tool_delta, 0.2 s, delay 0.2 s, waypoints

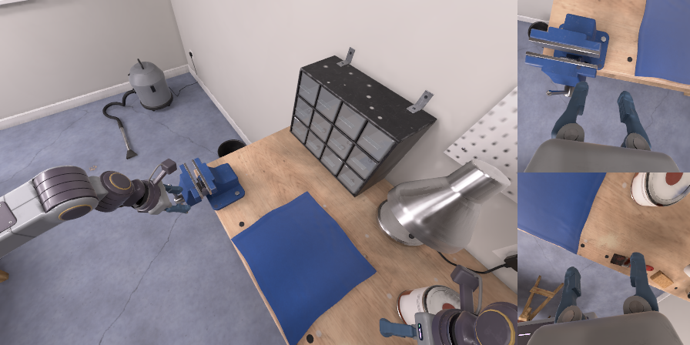R 250 427 -26, 0 100 0, 96 0 -26, 72. L -208 502 258, 42 84 34, 49 10 -86, 43. Base. Camera 690, 0 83 57, 100 0 0

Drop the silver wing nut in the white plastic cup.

R500500500500500500500 L516548502491478513509 B500500500
